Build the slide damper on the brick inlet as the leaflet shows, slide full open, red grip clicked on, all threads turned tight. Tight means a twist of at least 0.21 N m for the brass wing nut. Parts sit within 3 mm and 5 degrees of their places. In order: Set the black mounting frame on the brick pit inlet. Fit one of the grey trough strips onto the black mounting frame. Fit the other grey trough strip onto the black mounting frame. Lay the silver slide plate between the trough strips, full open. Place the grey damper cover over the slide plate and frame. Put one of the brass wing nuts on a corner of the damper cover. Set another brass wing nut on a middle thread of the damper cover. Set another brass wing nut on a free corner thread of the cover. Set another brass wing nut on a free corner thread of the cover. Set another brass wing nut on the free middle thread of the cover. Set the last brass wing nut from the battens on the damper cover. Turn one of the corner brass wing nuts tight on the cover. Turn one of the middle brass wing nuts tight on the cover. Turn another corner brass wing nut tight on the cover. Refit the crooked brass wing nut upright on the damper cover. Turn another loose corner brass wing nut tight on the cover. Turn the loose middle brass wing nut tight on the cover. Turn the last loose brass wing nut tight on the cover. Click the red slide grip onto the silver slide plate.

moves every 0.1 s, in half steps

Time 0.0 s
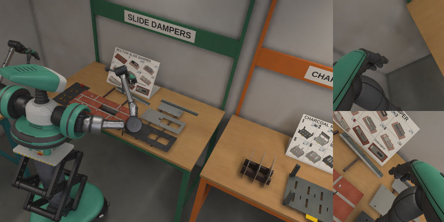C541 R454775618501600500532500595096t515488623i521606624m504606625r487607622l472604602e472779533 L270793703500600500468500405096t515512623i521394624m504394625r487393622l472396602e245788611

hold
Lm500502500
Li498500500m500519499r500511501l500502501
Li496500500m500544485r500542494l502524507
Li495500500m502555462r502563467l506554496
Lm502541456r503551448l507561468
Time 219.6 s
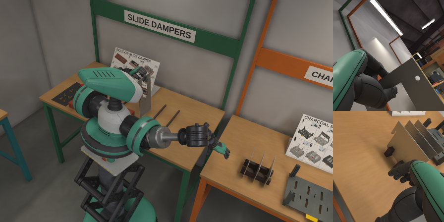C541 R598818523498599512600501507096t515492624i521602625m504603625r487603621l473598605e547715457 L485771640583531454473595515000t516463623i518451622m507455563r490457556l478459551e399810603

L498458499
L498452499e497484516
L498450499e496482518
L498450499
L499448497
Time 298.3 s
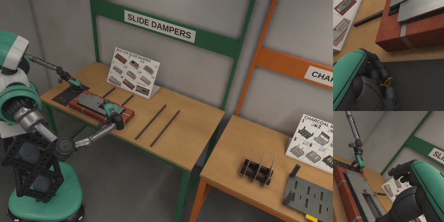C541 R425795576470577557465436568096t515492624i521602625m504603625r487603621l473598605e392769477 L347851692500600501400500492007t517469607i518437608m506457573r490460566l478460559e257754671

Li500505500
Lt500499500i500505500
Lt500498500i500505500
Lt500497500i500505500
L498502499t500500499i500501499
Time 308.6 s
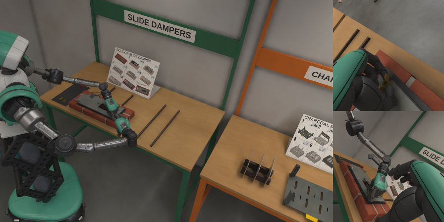C541 R447792542470577557465436568096t515492624i521602625m504603625r487603621l473598605e395762475 L426838613500600500437500577003t518466606i518442608m506455563r490457556l478458551e331780642

Lt500502500i500498500
Lt500503500i500498500
Lt500506501i499493500m500500502r500501501l500501501
Lt500506501i499491500m500501506r500502504l500500503
Lt499504500i498491500m500502507l500501503
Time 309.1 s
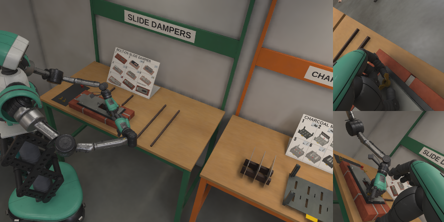C541 R447792542470577557465436568096t515492624i521602625m504603625r487603621l473598605e395762475 L426838613500600500437500577011t518471606i518436607m506456565r490458558l478459552e331780642

Lt499503500i498493500m500501507r500501507l501502506
Lm500500506
Li500501501m500499506r500500504l500500503
Lt500499500i500503500r500500502l500500502
L498502499t500499500i500504500m500499504r500500502
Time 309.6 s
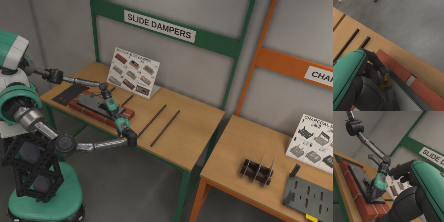C541 R447792542470577557465436568096t515492624i521602625m504603625r487603621l473598605e395762475 L426838613500600500437500577015t517474606i517431607m506456574r490459565l478461559e331780642

Lm500500503
L500500500m500500501
Li500501500m500500499
L500498500t501495498i501506498m500501497r500500498l500500499
L500486500t501490496i502510496m500501497r500500497l501500497
L497472501t500501500i500499501m500500499r500500501l500500501
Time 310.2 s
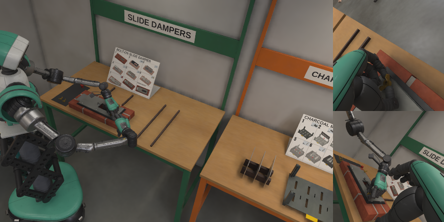C541 R447792542470577557465436568096t515492624i521602625m504603625r487603621l473598605e395762475 L426836613500600500437500577003t518467604i519440605m506457573r490459564l479461557e331780642

L487464506m500500501r500500502
L480470510l500500502
L487484506
hold
hold
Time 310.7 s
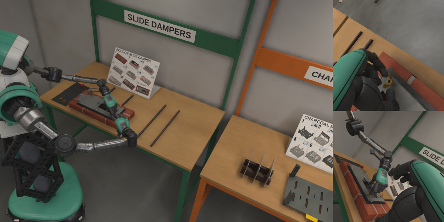C541 R447791542470577557465436568096t515492624i521602625m504603625r487603621l473598605e395762475 L423831615500600500436500577013t517473606i517433608m506457574r490459566l479461560e328780646

L492488504i500501499
L479478512500502500500t500499501i500501500
L448480529500506500500t500499500
L418490541500508500500t500499500
L402496551500510500500
